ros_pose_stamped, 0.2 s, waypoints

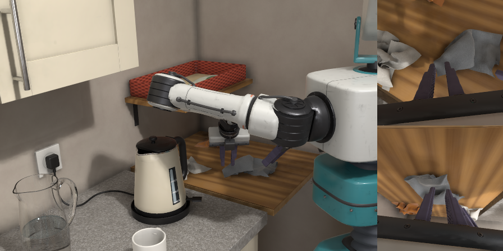R 470 49 62, 59 28 -76, -43 91 0, 25. L 537 174 56, 48 -18 -86, -34 -94 0, 23. Base. Camera -736 741 672, 90 -30 -33, -33 -94 -4
right_pose: {position: {x: 0.4701, y: 0.0486, z: 0.0625}, orientation: {x: -0.204, y: 0.916, z: 0.076, w: 0.336}}
right_gripper: {position: 0.0251}
left_pose: {position: {x: 0.5366, y: 0.1744, z: 0.0563}, orientation: {x: 0.949, y: -0.166, z: 0.264, w: 0.048}}
left_gripper: {position: 0.0228}
base: {forward: 0.0000, left: 0.0000, turn_left: 0.000}

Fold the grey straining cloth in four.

right_pose: {position: {x: 0.4711, y: 0.0507, z: 0.0575}, orientation: {x: -0.196, y: 0.918, z: 0.073, w: 0.337}}
right_gripper: {position: 0.0221}
left_pose: {position: {x: 0.5373, y: 0.1752, z: 0.0523}, orientation: {x: 0.944, y: -0.182, z: 0.269, w: 0.052}}
base: {forward: 0.0001, left: 0.0000, turn_left: 0.000}
